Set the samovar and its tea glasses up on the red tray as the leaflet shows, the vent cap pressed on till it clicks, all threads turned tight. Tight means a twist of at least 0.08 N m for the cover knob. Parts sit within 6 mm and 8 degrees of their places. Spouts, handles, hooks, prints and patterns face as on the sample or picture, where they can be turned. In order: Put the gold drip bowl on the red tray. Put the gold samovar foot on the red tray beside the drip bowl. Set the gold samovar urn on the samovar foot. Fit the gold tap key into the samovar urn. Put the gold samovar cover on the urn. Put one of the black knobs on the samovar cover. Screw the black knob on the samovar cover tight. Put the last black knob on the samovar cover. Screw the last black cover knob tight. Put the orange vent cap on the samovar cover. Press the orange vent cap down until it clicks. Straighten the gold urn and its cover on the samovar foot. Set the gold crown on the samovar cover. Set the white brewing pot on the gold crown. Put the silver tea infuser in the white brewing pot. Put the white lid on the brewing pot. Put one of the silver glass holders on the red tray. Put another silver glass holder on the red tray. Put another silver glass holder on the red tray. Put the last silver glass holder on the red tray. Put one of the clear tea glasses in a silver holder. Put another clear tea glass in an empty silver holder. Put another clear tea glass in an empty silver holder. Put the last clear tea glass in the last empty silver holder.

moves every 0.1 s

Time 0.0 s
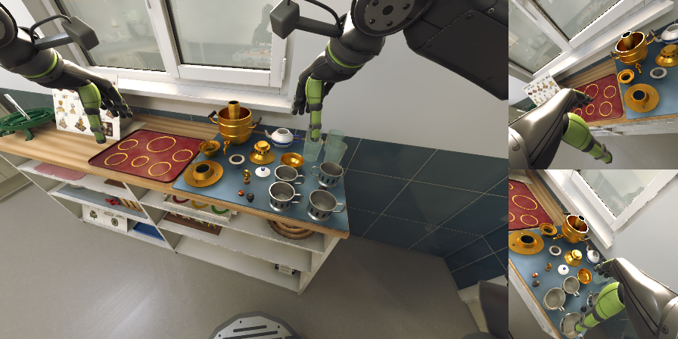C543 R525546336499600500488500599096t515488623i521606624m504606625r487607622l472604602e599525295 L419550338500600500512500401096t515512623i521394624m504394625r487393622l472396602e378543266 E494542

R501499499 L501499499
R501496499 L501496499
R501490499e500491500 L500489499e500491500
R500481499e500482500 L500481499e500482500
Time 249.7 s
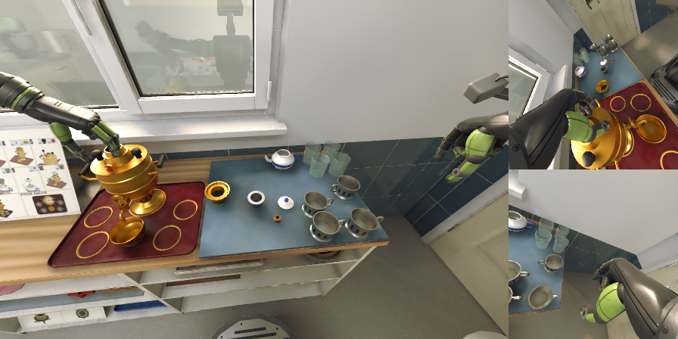C543 R600562320500600500538500593038t515510624i515584625m506543574r490540566l478539560e633556249 L399569336500600500405500469035t534468624i525414626m506421628r490461571l479461560e376540262 E494542

Lt519441457i501454474m498436475r494408532l481436536
Lt494454464i500476482r494411499l479424510
Lt486474479i500490490m499482485r496449481l488445487
Lt491492495i499501501m499497496l498483490
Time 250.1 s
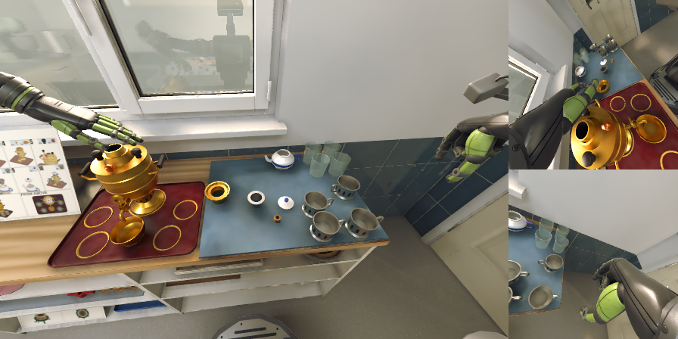C543 R600562320500600500538500593038t515510624i515584625m506543574r490540566l478539560e633556249 L399569336500600500405500469031t561400576i527360600m505349605r483364606l458387594e376540262 E494542

Lt498506505i493522518m499522515r500505504l500496497
Lt495521513i490555528m499572518r502544517l503520511
Lt484534512i493579520m501599484r506586497l511556509
Lt472542502i498567506m503576454r507583459l517573478
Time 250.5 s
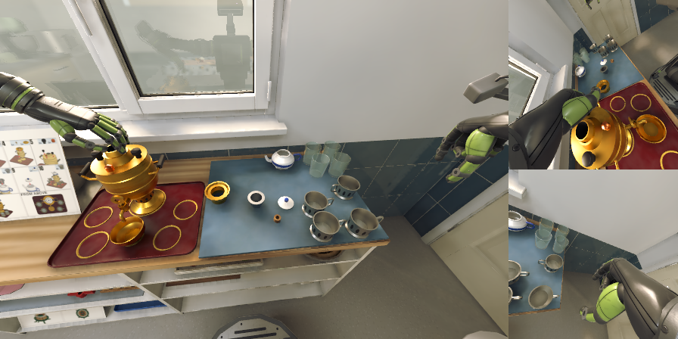C543 R600563320500600500538500593038t515510624i515584625m506543574r490540566l478539560e633556249 L399569336500600500405500469000t551418588i517413628m504425620r486413619l464410604e376540262 E494542

Lt472536494i501540496m502532456r504547447l514552461
Lt480523495i501513497l509517465
Lt491511497i500502500m500501494l503502484
Lt496503497i500502500m500500497l501500493
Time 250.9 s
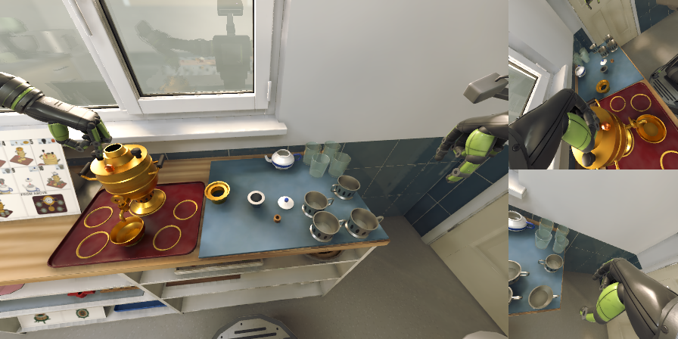C543 R600562320500600500538500593038t515510624i515584625m506543574r490540566l478539560e633556249 L399569336500600500405500469000t523454583i517450625m506456576r490460567l478461563e376540262 E494542

L499504500t498502497
L498513500t499501498
L498517500500501500500t499501499
L499514500
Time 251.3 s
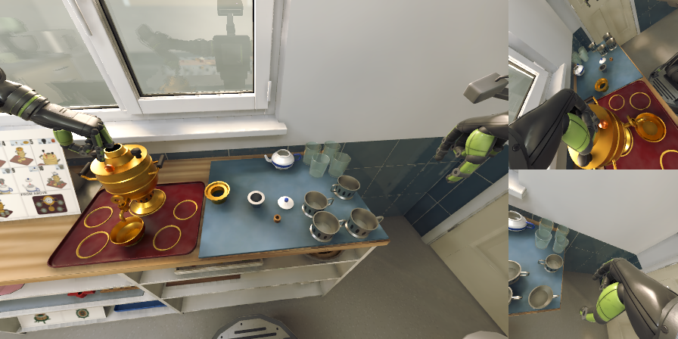C543 R600563320500600500538500593038t515510624i515584625m506543574r490540566l478539560e633556249 L398573337500600500405500470000t522456580i517452624m506456574r490460566l478461560e375542261 E494542

L500510499
L500507499
L500506499
L499508499i500501500
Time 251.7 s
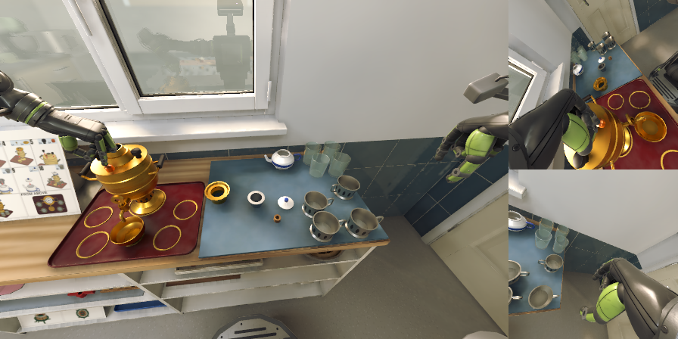C543 R600563320500600500538500593038t515510624i515584625m506543574r490540566l478539560e633556249 L398576337500600500405500470000t521456580i518454624m506456574r490460566l478461560e375544261 E494542

L498512499
L498515500i499497501
L497517500
L495518501i498492503
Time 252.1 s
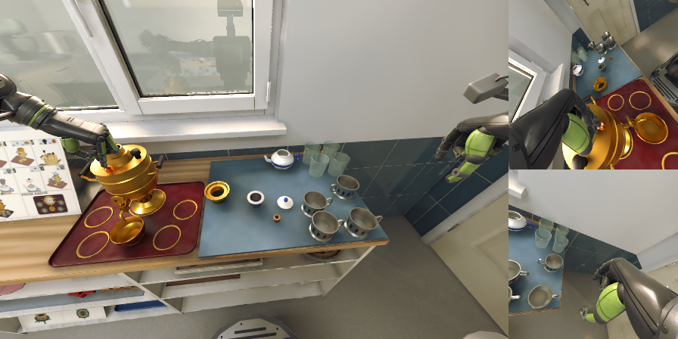C542 R600563320500600500538500593038t515510624i515584625m506543574r490540566l478539560e632556250 L398577337500600501405501470000t521457581i518459622m506456574r490460566l478461560e374545261 E494542

L495519501i498490504
L495519502i498488504
hold
L494519502i497485505
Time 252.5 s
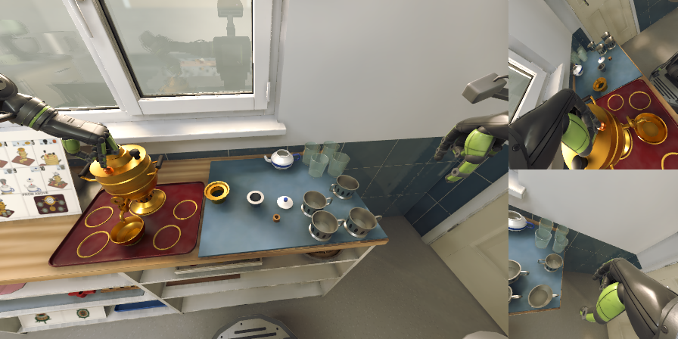C542 R599563320500600501538500593038t515510624i515584625m506543574r490540566l478539560e632556250 L398578337500600501405501470000t521458581i519460622m506456574r490460566l478461560e373545262 E494542

Li497484505
Li497484505
Li497483505
L495516502i497482505
L495510502i497481506
L495503502i497481505
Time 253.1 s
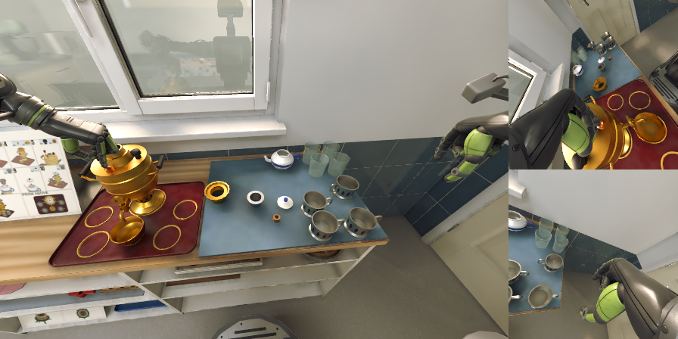C542 R599563321500600500538500593038t515510624i515584625m506543574r490540566l478539560e632556250 L398577337500600501405500470000t521457581i518456623m506456574r490460566l478461560e374545262 E494542

L497497502i497484504e501495500
L499490501e502491502
L501480500i498489503
L501475499i500504499
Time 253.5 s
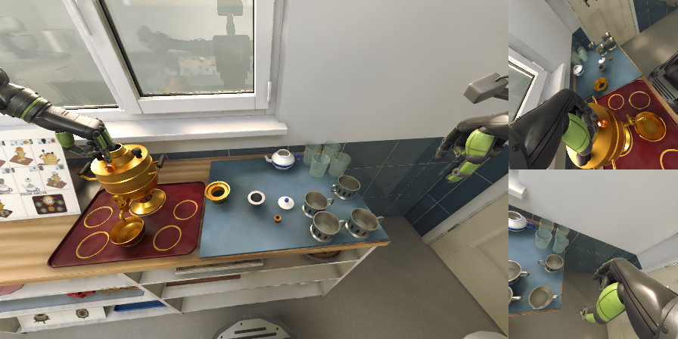C543 R600562320500600500538500593038t515510624i515584625m506543574r490540566l478539560e633556249 L398573337500600500405500470000t521456580i515440627m506456574r490460566l478461560e376542261 E494542

L501476499i501509498
L500483499
L499492500
Li501504499
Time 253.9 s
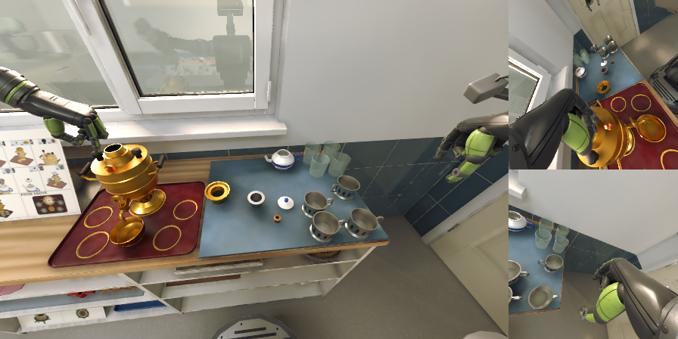C543 R600563320500600500538500593038t515510624i515584625m506543574r490540566l478539560e633556249 L398566337500600500405500470000t521456580i517448626m506456574r490460566l478461560e377539263 E494542

L500499499i501504499
hold
hold
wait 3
Lt500499502i499497501m500500501
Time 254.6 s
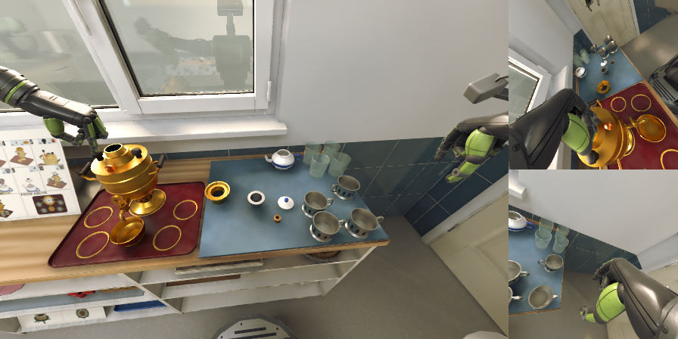C543 R600563320500600500538500593038t515510624i515584625m506543574r490540566l478539560e633556249 L398566337500600500405500470000t521456580i518452625m506456574r490460566l478461560e377539263 E494542

Lt499500515i499483504m500499511
Lt497517537i501468505m499490532
Lt495545540i503454500m499462546
Lt496551525i505465498m501441536l501500500
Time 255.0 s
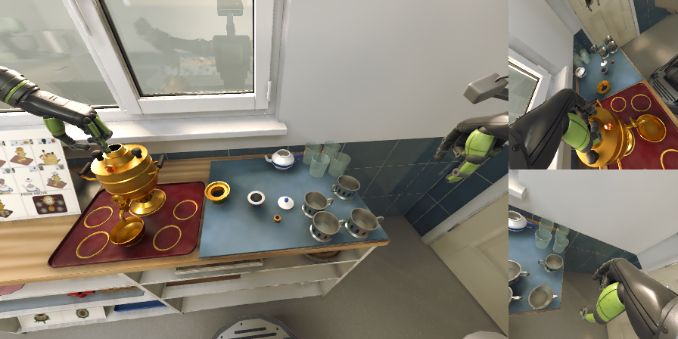C543 R600563320500600500538500593038t515510624i515584625m506543574r490540566l478539560e633556249 L398566337500600500405500470026t518473618i518420629m505444609r490460566l478461560e377539263 E494542

Lt498537506i505479497m501457516
Lt499518498i504488497m501476501
Lm500490499
hold
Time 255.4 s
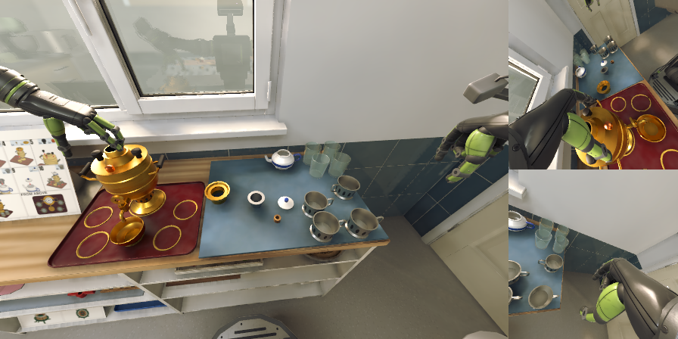C543 R600563320500600500538500593038t515510624i515584625m506543574r490540566l478539560e633556249 L398566337500600500405500470096t515511623i523396625m506397625r490460566l479461560e377539263 E494542

Lt500498500i500501500m500501500
L499500502500495500500t500489501i500511501m500513500
L499500506500486500500t500484501i500514501
L499500507500480500500t500486500i500512500m500512500
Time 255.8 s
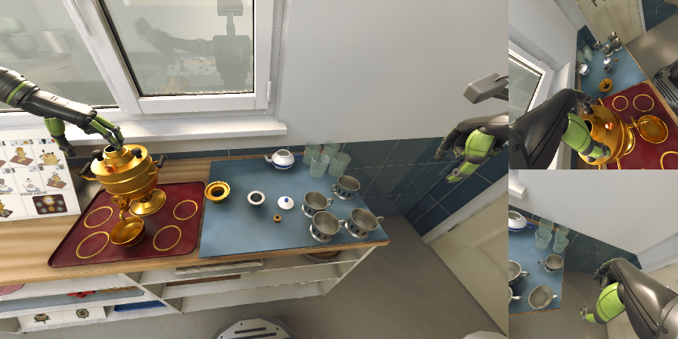C543 R600563320500600500538500593038t515510624i515584625m506543574r490540566l478539560e633556249 L398566338500600500408500461081t515501624i523406626m506406625r490460566l479461560e376540262 E494542

L499500506501478500500t500495500i500509500m500505500
L499500505501478499500t500495500i500504500m500505500
L499500505500477499500t500495500i500499500m500501500e494499486
L499500506500477500500t500490500i501500500m500502500r500500498l500500499e496495489
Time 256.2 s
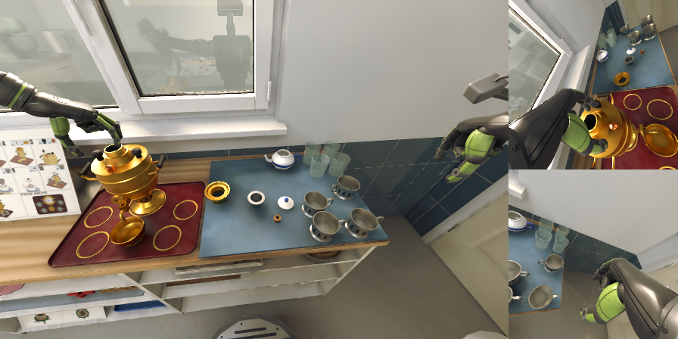C543 R600563320500600500538500593038t515510624i515584625m506543574r490540566l478539560e633556249 L397567341500600500426500433065t515492624i523413626m506412625r490460566l479461560e374540256 E494542

L500500506500478500500t500499500i500499500m501500500r500500499l501500500
L500500505500478500500t500496500i500503500m500504500l500500499
L499500506501477500500t500504500m500502500r500500501l500500501
L499500506501477500500
